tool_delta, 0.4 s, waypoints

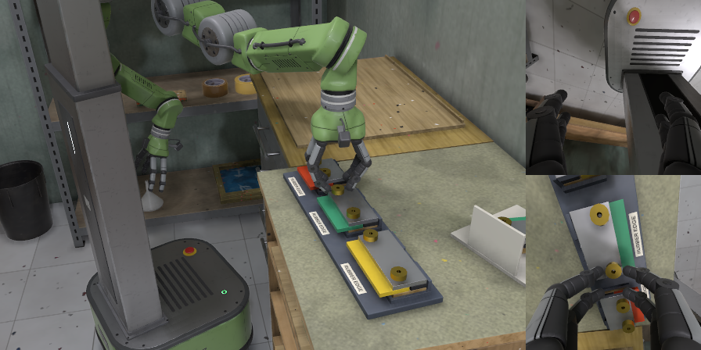R 110 537 893, 0 100 0, -100 0 -4, 26, tips 19 -21 146, 18 21 147, -18 21 147, -18 -21 146. L -422 913 1579, -36 91 -22, 53 0 -85, 126, tips 18 74 147, 18 -74 147, -18 -74 147, -18 74 147. Base. Camera 1465, -3 50 86, 100 5 0

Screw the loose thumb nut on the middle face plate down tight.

R507513502500500395499t500501499i500500500m500500500r500501500 L500500500500502500500 B500500500
